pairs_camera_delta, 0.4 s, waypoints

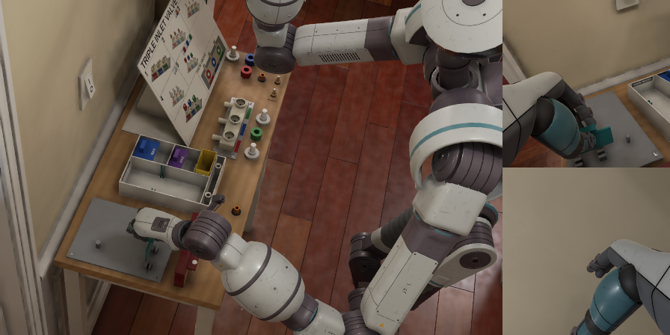R -166 -456 1777, -75 51 -41, -65 -68 34, 119, tips 21 -14 152, 30 130 154, 6 130 155. L -236 158 1994, -18 32 93, 94 34 7, 6, tips 21 -44 153, 34 -70 154, 9 -70 154. Camera 1775, 12 -62 -78

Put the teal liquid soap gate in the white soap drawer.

R: position x=+0 y=-1 z=+1 thumb thumb_x=+0 thumb_y=+0 thumb_z=+0 | L: position x=+4 y=-147 z=+64 rotation rx=-0.2 ry=+0.1 rz=-0.1 grip=-6 thumb thumb_x=+3 thumb_y=-23 thumb_z=-9 index index_x=-2 index_y=+12 index_z=-5 middle middle_x=-1 middle_y=+9 middle_z=-4
